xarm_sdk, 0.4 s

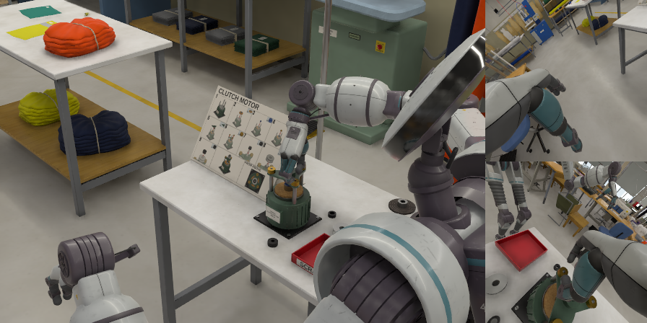R 744 -356 953, -1 -1 -100, -31 95 0, 20, tips 24 30 133, 25 86 135, 9 55 92. L 635 437 999, 0 0 -100, -100 0 0, 119, tips 21 14 152, 30 -130 154, 6 -130 154. Base. Camera -319 856 1924, 63 -60 -49, -69 -73 0
right.set_servo_cartesian([743.8, -356.3, 953.1, -179.9, -0.7, -161.7])
right.set_gripper_position(142)
right.move_thumb(24.1, 30.1, 133.1)
right.move_index(25.2, 86.2, 134.8)
right.move_middle(8.9, 54.7, 92.5)
left.set_servo_cartesian([634.8, 436.6, 999.3, 179.8, 0.0, -90.0])
left.set_gripper_position(850)
left.move_thumb(21.4, 13.5, 151.9)
left.move_index(29.9, -129.6, 153.6)
left.move_middle(5.8, -130.1, 154.5)
base.move(0.0, 0.0, 0.0)

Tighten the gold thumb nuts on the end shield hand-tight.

right.set_servo_cartesian([743.1, -357.2, 929.7, -179.7, -0.8, -161.9])
right.set_gripper_position(141)
right.move_thumb(24.2, 30.3, 133.1)
right.move_index(25.6, 86.8, 135.0)
right.move_middle(8.9, 53.9, 92.1)
left.set_servo_cartesian([634.8, 436.0, 1001.0, 180.0, 0.0, -90.0])
base.move(0.0, -0.1, 0.0)
